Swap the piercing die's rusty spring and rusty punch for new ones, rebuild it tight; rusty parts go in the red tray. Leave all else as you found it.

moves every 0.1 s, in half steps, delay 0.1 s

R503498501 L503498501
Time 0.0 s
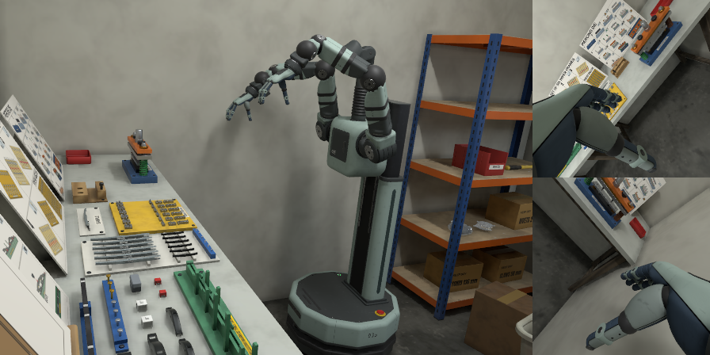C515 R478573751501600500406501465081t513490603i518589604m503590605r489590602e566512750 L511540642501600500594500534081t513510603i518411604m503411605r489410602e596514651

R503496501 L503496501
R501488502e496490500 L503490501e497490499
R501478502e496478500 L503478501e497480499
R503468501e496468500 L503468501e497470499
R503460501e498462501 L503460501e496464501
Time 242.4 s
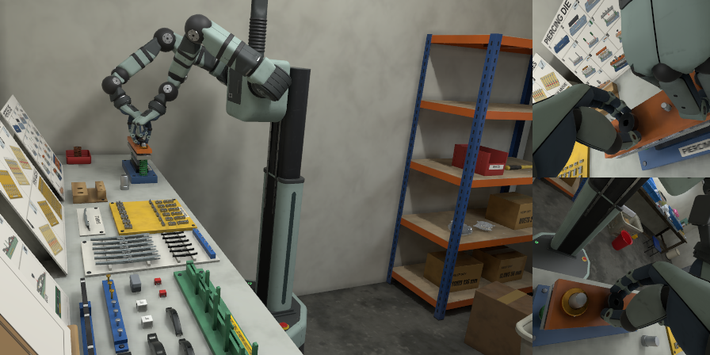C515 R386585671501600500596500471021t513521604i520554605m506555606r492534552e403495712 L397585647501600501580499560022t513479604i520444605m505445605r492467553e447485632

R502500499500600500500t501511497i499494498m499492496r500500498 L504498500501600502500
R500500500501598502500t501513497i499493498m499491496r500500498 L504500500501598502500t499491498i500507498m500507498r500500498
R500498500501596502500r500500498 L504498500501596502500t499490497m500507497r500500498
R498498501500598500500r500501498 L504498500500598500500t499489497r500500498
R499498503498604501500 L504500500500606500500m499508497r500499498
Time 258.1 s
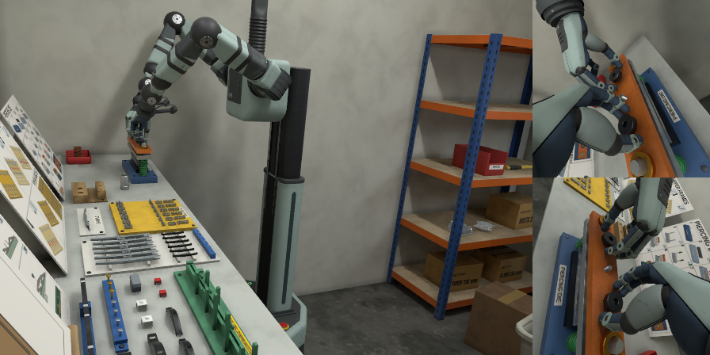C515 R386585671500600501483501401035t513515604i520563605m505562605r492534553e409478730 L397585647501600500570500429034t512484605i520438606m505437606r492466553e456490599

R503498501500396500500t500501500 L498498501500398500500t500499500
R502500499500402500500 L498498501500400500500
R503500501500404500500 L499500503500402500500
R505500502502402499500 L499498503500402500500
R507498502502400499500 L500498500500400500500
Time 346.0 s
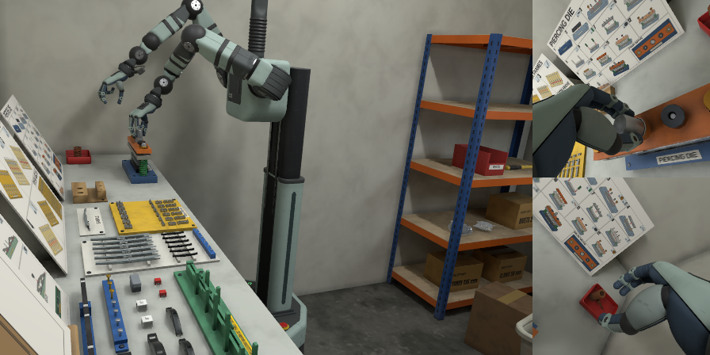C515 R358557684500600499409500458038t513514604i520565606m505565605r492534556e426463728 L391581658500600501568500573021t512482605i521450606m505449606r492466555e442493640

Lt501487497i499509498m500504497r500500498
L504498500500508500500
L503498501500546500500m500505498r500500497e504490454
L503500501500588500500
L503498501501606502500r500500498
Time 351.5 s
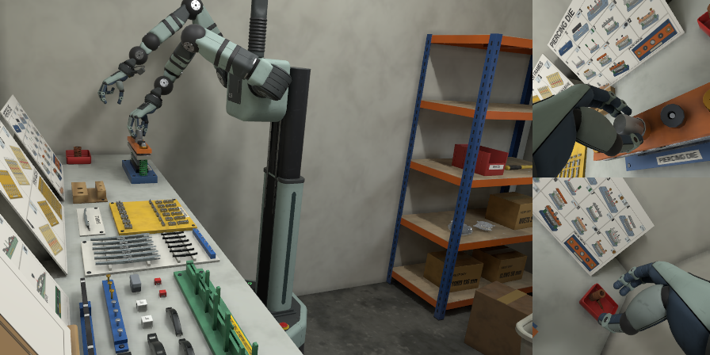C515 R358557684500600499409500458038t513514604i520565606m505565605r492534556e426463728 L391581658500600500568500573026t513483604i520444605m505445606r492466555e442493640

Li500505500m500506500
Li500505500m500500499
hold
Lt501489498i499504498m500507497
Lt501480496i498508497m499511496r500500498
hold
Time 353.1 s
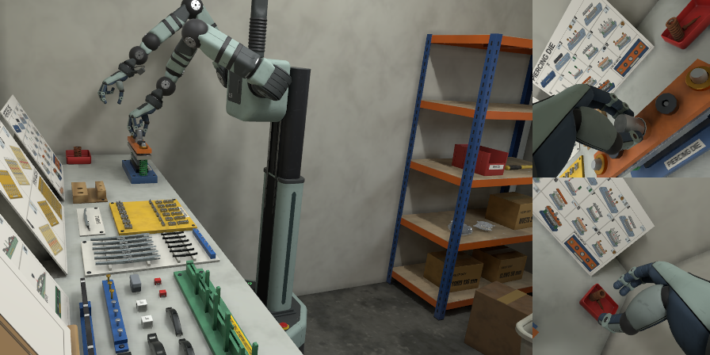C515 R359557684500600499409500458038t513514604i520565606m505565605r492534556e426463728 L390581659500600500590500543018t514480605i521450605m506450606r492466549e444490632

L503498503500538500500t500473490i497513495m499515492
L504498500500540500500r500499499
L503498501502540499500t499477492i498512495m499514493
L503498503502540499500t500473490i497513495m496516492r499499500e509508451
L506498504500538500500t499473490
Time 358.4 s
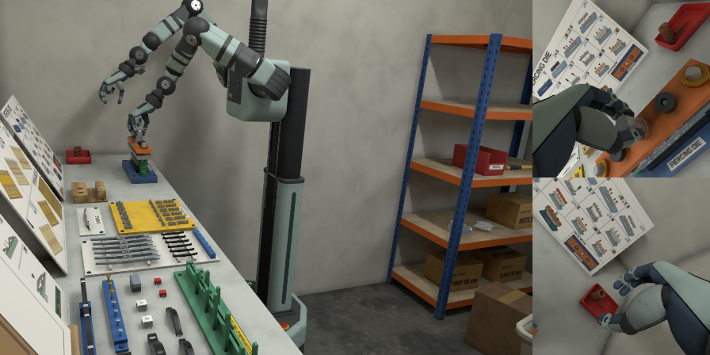C515 R359557684500600499409500458038t513514604i520565606m505565605r492534556e426463728 L390581659501600499592500540016t518480604i521451605m505451605r492464547e445488630

Rt500497500i500503500m500503500 Lt495486496i498506498m500506497
Rt500493500i500507500m500507500 L502500499t501500500i500501500m500501500
Rt500490500i500510500m500510500 Lt501500500i500499500m500499500
Rt500489500i500511500m500511500 Lt500501500
Rt500488500i500511500m500511500 Li500499500m500499500
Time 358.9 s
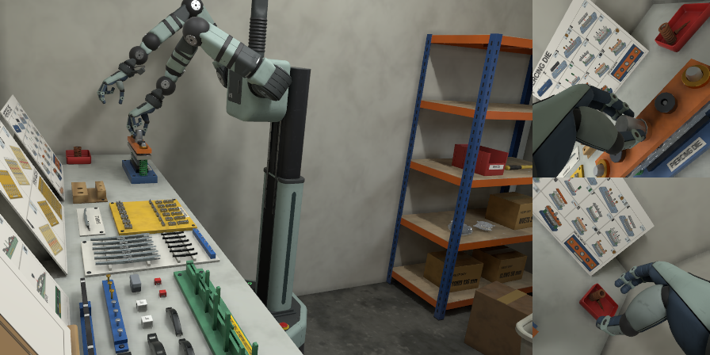C515 R359557684500600499409500458051t512508605i520571606m505571605r492534556e426463728 L390581659501600499592500539019t518482605i521450605m505450605r492464547e445488630

Rt500488500i500511500m500511500 Lt499500500i500498500m500499500
Rt500489499i500509499m500511500 L504500500t499504500i500495500m500494500
Ri500507499m500508500 Lt497507500i500489500m500487500r500501504
Rt500496499 L504500499t496509500i499487500m500486500
Lt496509500i499486500m500487500r500501504
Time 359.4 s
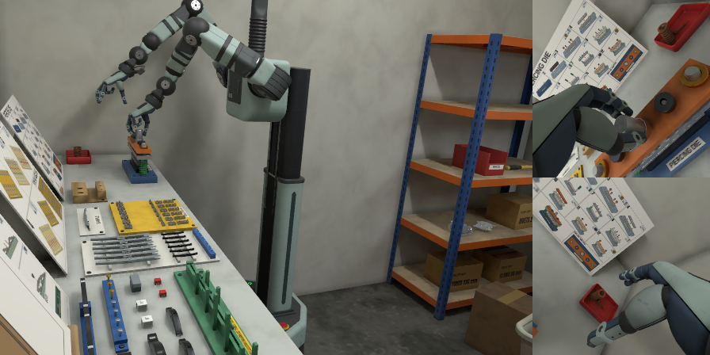C515 R359557684500600499409500458081t512491604i520587605m505588606r492534556e426463728 L390581659501600500592500539029t517486605i521445605m505443605r492464548e445488630

Lt497509500i499488500m500489500r500501504
Lt498510500i500488500m500489500r500501504
Lt499510500i500489500m500489500
Lt500511500i500489500m500489500r500500502
Lt500510499i500489500m500489500
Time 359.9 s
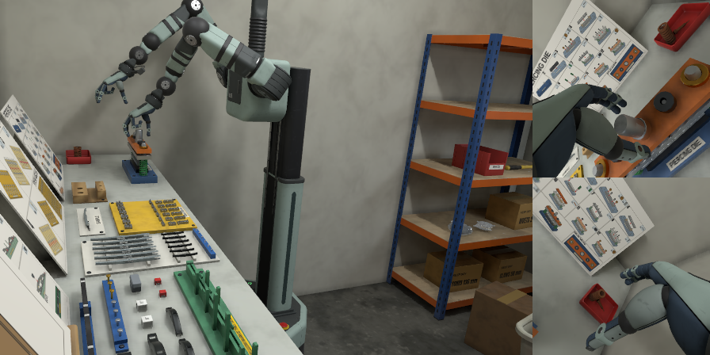C515 R359557684500600499409500458081t512489603i520589604m505589606r492534556e426463728 L390581659501600500592500539064t513500605i520424605m505424605r492466554e445488630

Li500491499m500490500
Li500494499
hold
Lt500501500
hold
hold
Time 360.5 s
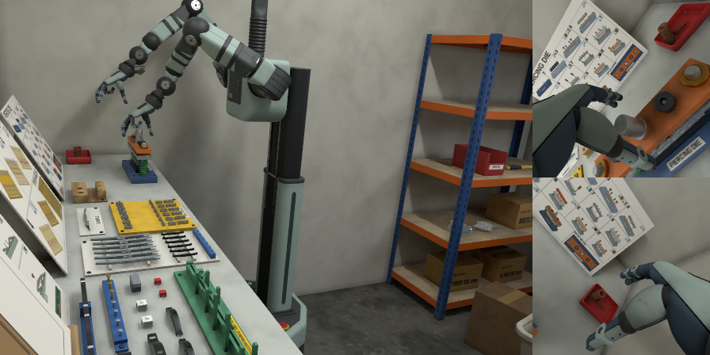C515 R359557684500600499409500458081t512489603i520589604m505589606r492534556e426463728 L390581659501600500592500539081t513510603i520411604m505411606r492466555e445488630

hold
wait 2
L504486499
L504468499
L506454493
L510446481
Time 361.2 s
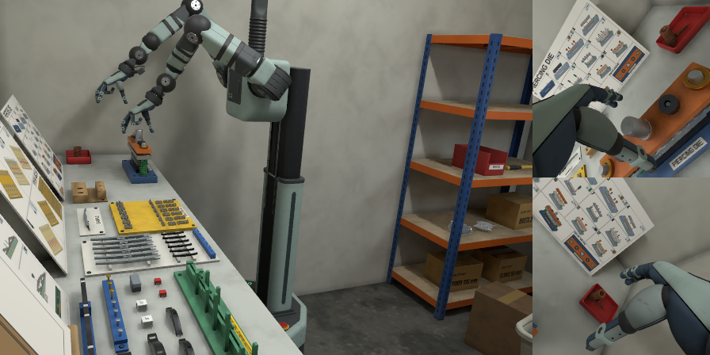C515 R358557684500600499409500458081t512489603i520589604m505589606r492534556e426463728 L391575658501600500592500539081t513511603i520411604m505411606r492466555e447485629

L519446461500504500500
L531448435500512500500
L537452417503516501500
L540454410503516501500e569478394
L541454407500514500500e576488398
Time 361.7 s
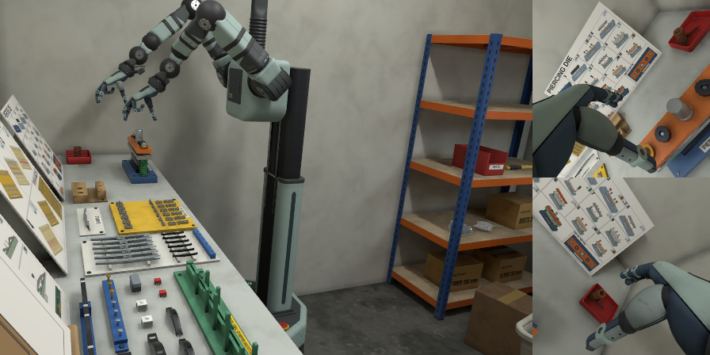C515 R359557684500600499409500458081t512489603i520589604m505589606r492534556e426463728 L397563643500600500595500531081t513511603i520411604m505411606r492466555e458476615

L542454409500514500500
L540458414500514500500
L537460419500514500500
L532466434500510500500
L524476450500508500500
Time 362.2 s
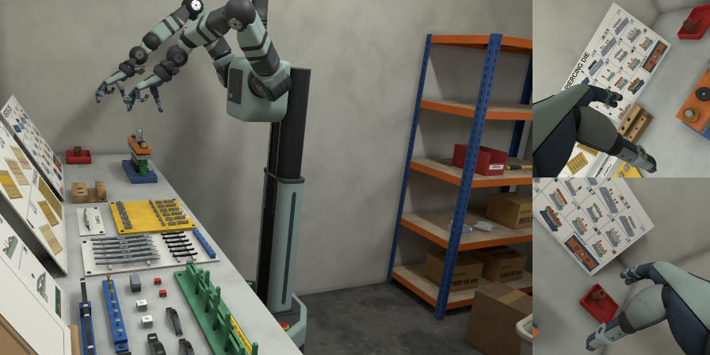C515 R359557684500600499409500458081t512489603i520589604m505589606r492534556e426463728 L407551618500600501598500518081t513511603i520411604m505411606r492466555e485475587

L513486472
L505492490
hold
hold
hold
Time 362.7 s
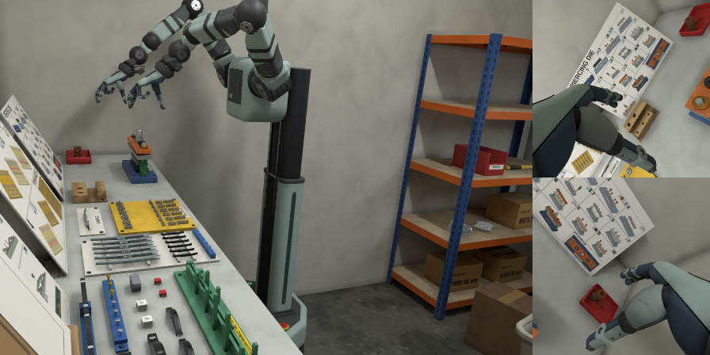C515 R359557684500600499409500458081t512489603i520589604m505589606r492534556e426463728 L409549614500600501599500516081t513511603i520411604m505411606r492466555e489476585

hold
hold
R503498501 L501500504
hold
R503498501
hold
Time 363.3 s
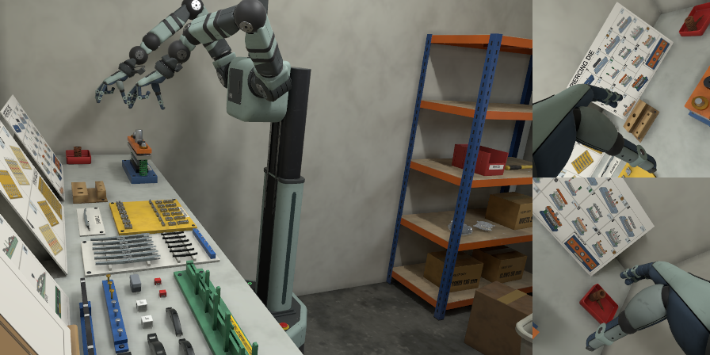C515 R359557684500600499409500458081t512489603i520589604m505589606r492534556e426463728 L409549614500600501599500516081t513511603i520411604m505411606r492466555e489476585

L503498501
hold
hold
hold
hold
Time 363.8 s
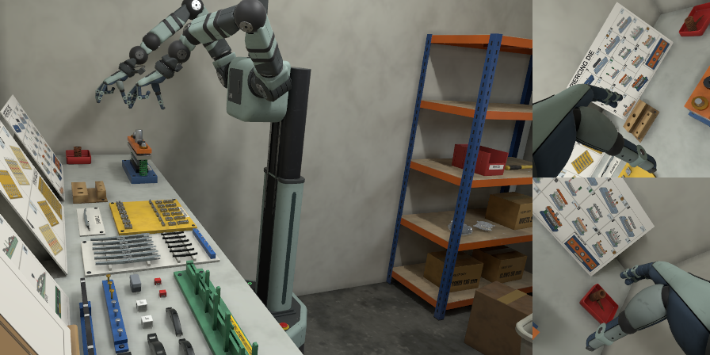C515 R359556684500600500409500458081t512489603i520589604m505589606r492534556e426463728 L409549614500600501599500516081t513511603i520411604m505411606r492466555e489476585

hold
hold
hold
hold
hold
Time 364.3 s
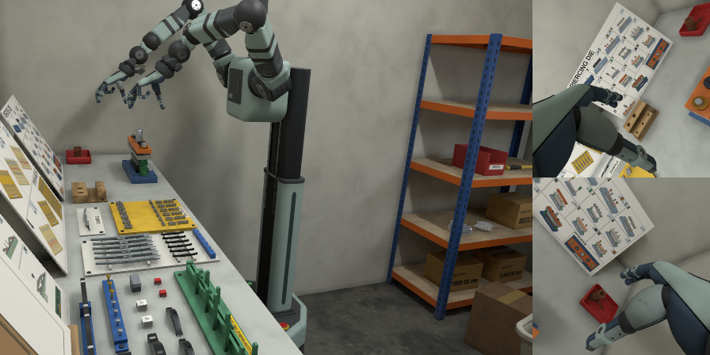C515 R359556684500600499409500458081t512489603i520589604m505589606r492534556e426463728 L409549614500600501599500516081t513511603i520411604m505411606r492466555e489476585

done
